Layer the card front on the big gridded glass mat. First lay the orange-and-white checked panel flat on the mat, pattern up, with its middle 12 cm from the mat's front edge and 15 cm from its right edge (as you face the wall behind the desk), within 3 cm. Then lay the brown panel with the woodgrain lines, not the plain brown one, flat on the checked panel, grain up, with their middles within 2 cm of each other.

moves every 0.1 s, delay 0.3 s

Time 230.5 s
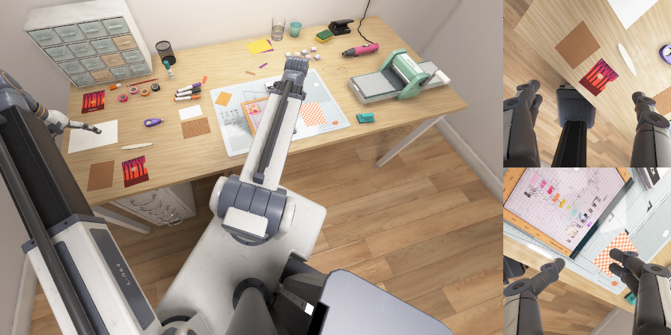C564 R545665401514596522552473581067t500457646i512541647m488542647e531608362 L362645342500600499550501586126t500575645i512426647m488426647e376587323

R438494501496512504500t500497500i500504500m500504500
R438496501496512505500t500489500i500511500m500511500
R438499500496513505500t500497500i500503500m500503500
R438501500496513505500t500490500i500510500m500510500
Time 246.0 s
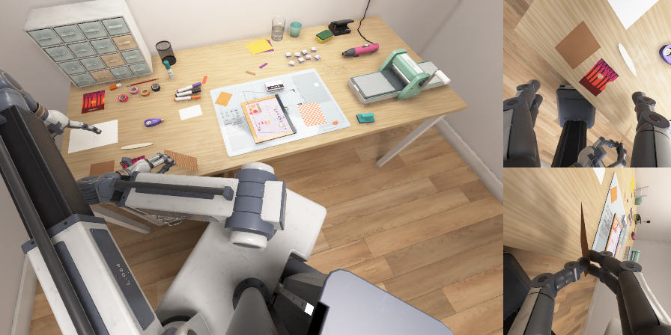C564 R432663342556559558541419542000t500494643i512507646m488507646e422623301 L362645342501600499550500586126t500575645i512426647m488426647e377587323

R540481543501514500500
R543484542501513500500
R547486540500512499500
R550487536500512499500
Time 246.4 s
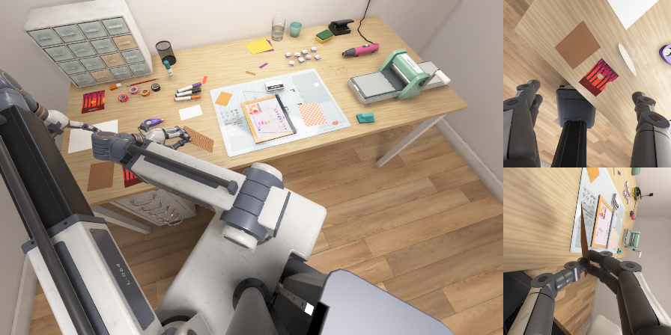C564 R449653361567560544550420533000t500494643i512507646m488507646e430615321 L362645342501600499550500586126t500575645i512426647m488426647e377587323

R552489533501512500500
R554490530501512500500
R556491527501512500500
R557493523501512500500
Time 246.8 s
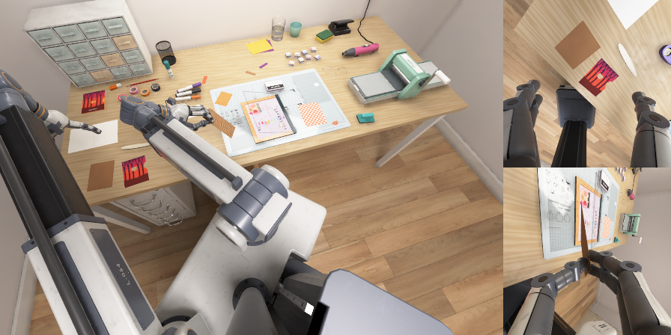C564 R471648376574560530555420523000t500494643i512507646m488507646e443611340 L362645342501600499550500586126t500575645i512426647m488426647e377587323

R559494519500512500500
R560495516500512500500
R561495515501512499500
R560497516501513499500
